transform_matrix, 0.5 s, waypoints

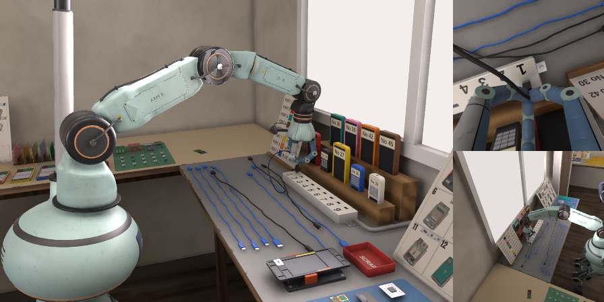R 634 100 65, -5 9 -99, 80 60 1, 0, tips 0 -7 132, 5 5 133, -8 4 131. Base. Camera -63 -1049 515, 34 89 -29, 93 -37 -4
matrix: -0.594 0.803 -0.053 0.634 0.797 0.596 0.095 0.100 0.108 0.014 -0.994 0.065; gripper: 0.000; thumb: 0.000 -0.007 0.132; index: 0.005 0.005 0.133; middle: -0.008 0.004 0.131
base: 0.000 0.000 0.000

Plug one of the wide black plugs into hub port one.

matrix: -0.593 0.803 -0.056 0.632 0.798 0.596 0.093 0.099 0.108 0.011 -0.994 0.055; thumb: 0.000 -0.002 0.129; index: -0.004 -0.002 0.127; middle: -0.003 0.001 0.128
